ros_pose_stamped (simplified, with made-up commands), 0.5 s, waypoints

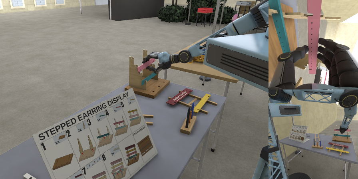R 930 -2 176, 76 54 -35, 29 20 94, 27, tips 0 -26 175, 30 23 178, 0 24 178, -30 24 178. Base. Camera -296 690 662, 81 -39 -44, -43 -90 1
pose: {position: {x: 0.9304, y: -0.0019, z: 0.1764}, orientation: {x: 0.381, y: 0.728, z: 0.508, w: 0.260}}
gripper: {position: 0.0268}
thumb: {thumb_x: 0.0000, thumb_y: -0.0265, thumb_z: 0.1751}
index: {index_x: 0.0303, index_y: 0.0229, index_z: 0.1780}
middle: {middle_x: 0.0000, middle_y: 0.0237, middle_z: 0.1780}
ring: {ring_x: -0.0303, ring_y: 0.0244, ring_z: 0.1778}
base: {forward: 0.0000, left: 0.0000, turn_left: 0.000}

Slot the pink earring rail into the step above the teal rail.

pose: {position: {x: 0.9300, y: -0.0018, z: 0.1610}, orientation: {x: 0.384, y: 0.719, z: 0.517, w: 0.262}}
gripper: {position: 0.0121}
thumb: {thumb_x: 0.0000, thumb_y: -0.0046, thumb_z: 0.1667}
index: {index_x: 0.0303, index_y: 0.0110, index_z: 0.1745}
middle: {middle_x: 0.0000, middle_y: 0.0118, middle_z: 0.1745}
ring: {ring_x: -0.0303, ring_y: 0.0125, ring_z: 0.1740}
